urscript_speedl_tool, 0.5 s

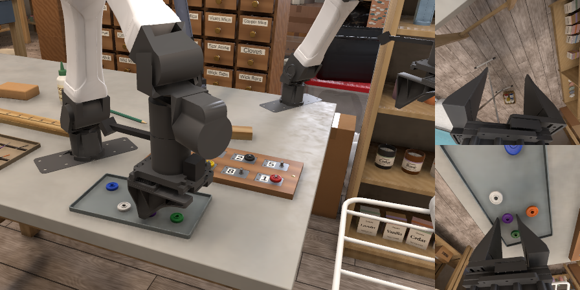R -96 372 509, 0 100 1, 45 -1 89, 34. L 426 271 784, 0 100 5, 85 -3 52, 75. Camera 388, 2 45 89, 100 -4 0

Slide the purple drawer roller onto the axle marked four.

speedl(in_tool([0.002, 0.003, -0.009, 0.00, 0.01, 0.02]), a=5) # right
rq_move(200) # right
speedl(in_tool([0.000, 0.000, 0.000, 0.00, 0.00, 0.00]), a=5) # left
rq_move(0) # left
